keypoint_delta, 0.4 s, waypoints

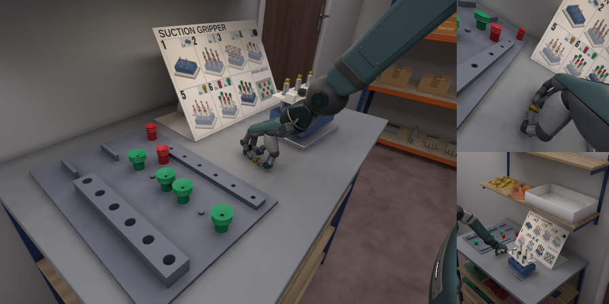R 83 368 529, -14 98 -11, -62 0 79, 9, tips 17 30 106, 18 65 108, 6 43 74. Base. Camera 365, 3 54 84, 100 -5 0

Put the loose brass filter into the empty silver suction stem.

R500500500494500507506500493t500505500i500491500m500500500 B500500500
